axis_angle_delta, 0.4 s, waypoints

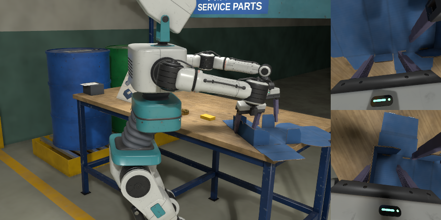R 497 68 17, 3 38 -93, 100 -1 2, 81. L 639 118 40, 9 -7 -99, -100 1 -9, 90. Base. Camera -214 -1389 542, 20 94 -26, 98 -21 1

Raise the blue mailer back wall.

right position: -0.2 -0.1 -0.8; rotation: -0.14 0.99 -0.04 1.6; gripper: 7.9
left position: -3.6 0.0 3.3; rotation: -0.02 1.00 0.04 5.7; gripper: 9.0
base: 0.0 0.0 0.0
